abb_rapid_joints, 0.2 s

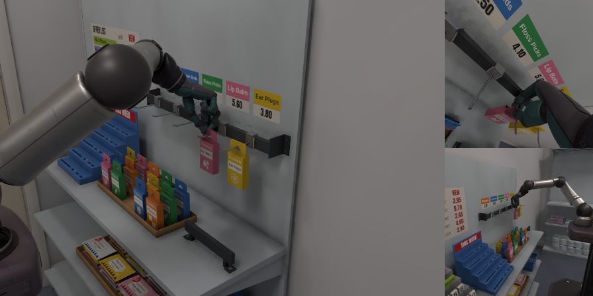R joints 39 53 88 94 -99 78 60, 620 47 288, 8 -30 -95, 99 -8 10, 0, tips 14 39 124, 24 52 125, 7 54 125, -10 43 56, -22 42 51. Torso joints 679. Base. Camera -1 -759 642, 60 71 -37, 77 -64 1
MoveAbsJ [38.9,53.3,87.8,94.2,-99.1,77.5,60.0], vmax, fine, tool0;
g_MoveTo 0.0;
Set_thumb [14.3,39.4,123.9];
Set_index [23.6,52.1,125.4];
Set_middle [6.6,54.2,124.5];
Set_ring [-10.0,42.7,56.1];
Set_little [-22.0,41.7,50.9];
Set_torso [679.4];
Set_base [0.0,0.0,0.0];

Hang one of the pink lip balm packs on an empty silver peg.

MoveAbsJ [38.8,53.4,87.6,94.0,-99.3,77.3,59.9], vmax, fine, tool0;
g_MoveTo 2.6;
Set_thumb [14.3,36.4,123.9];
Set_index [23.6,55.1,125.4];
Set_middle [6.6,57.2,124.5];
Set_ring [-10.1,42.9,56.0];
Set_little [-21.7,40.2,51.0];
